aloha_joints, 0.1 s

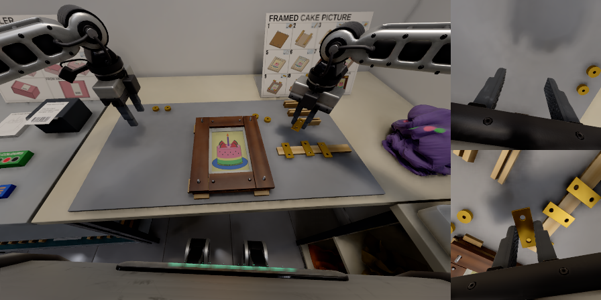R joints 104 44 -109 96 -81 80 -93, 472 -216 87, 0 0 -100, -62 -78 0, 23. L joints 89 56 -84 97 -90 95 -44, 462 284 109, 0 0 -100, 100 8 0, 56. Torso joints 342. Base. Head 2 53. Camera 114 3 406, 60 2 -80, 4 -100 0
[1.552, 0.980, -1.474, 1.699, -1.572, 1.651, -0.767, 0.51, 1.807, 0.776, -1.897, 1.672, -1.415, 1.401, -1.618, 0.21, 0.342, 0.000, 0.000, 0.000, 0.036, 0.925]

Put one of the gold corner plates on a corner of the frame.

[1.567, 1.058, -1.485, 1.694, -1.565, 1.654, -0.849, 0.51, 1.796, 0.678, -1.889, 1.622, -1.406, 1.386, -1.404, 0.00, 0.342, 0.000, 0.000, 0.000, 0.035, 0.923]
